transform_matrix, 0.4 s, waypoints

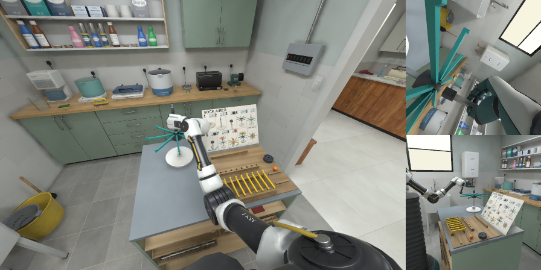R 730 -176 306, 96 -19 -21, 19 98 0, 7, tips 15 35 124, 24 57 125, 6 57 125, -10 43 56, -22 42 51. Base. Camera 71 -41 692, 72 -34 -60, -43 -90 0
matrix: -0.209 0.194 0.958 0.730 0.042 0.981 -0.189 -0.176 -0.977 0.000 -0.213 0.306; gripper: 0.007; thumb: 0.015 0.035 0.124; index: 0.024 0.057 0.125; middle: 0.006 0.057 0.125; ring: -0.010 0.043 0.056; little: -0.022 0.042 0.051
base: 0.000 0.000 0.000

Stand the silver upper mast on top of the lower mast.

matrix: -0.197 0.165 0.966 0.728 0.052 0.986 -0.158 -0.176 -0.979 0.019 -0.203 0.303; gripper: 0.000; thumb: 0.016 0.049 0.120; index: 0.022 0.049 0.123; middle: 0.005 0.050 0.122; little: -0.021 0.042 0.051
